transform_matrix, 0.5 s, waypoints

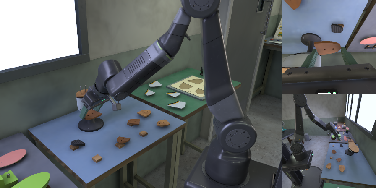R 578 115 160, 54 -6 -84, 12 99 1, 66. Base. Camera -25 774 647, 45 -79 -42, -86 -50 2
matrix: -0.836 0.125 0.535 0.578 0.111 0.992 -0.057 0.115 -0.538 0.012 -0.843 0.160; gripper: 0.066
base: 0.000 0.000 0.000

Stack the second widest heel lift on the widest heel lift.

matrix: -0.821 0.241 0.518 0.685 0.206 0.971 -0.125 0.028 -0.533 0.004 -0.846 0.250; gripper: 0.064
